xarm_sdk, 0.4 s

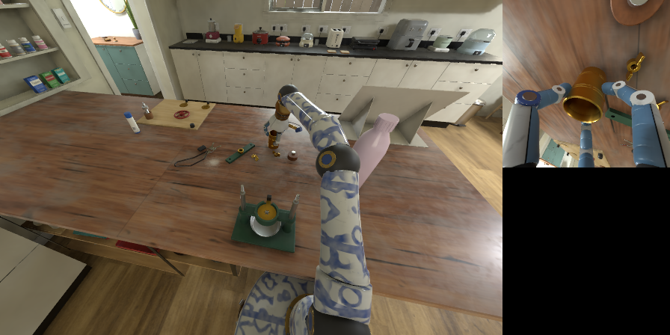R 723 188 61, 31 14 -94, -68 72 -12, 51, tips 0 -33 146, 30 18 146, -28 17 146. Base. Head 11 46. Camera 20 167 556, 69 13 -72, 19 -98 0
arm.set_servo_cartesian([722.6, 187.7, 60.9, -172.7, 18.6, -134.2])
arm.set_gripper_position(308)
arm.move_thumb(0.0, -33.4, 146.2)
arm.move_index(30.2, 17.6, 146.2)
arm.move_middle(-28.4, 16.5, 146.1)
base.move(0.0, 0.0, 0.0)
head.move(11.0, 45.7)

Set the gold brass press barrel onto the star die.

arm.set_servo_cartesian([722.5, 187.4, 96.6, -172.6, 18.8, -134.1])
arm.set_gripper_position(220)
arm.move_thumb(0.0, -17.7, 141.2)
arm.move_index(9.9, 5.8, 138.7)
arm.move_middle(-9.1, 5.7, 138.0)
base.move(0.0, -0.2, 0.0)
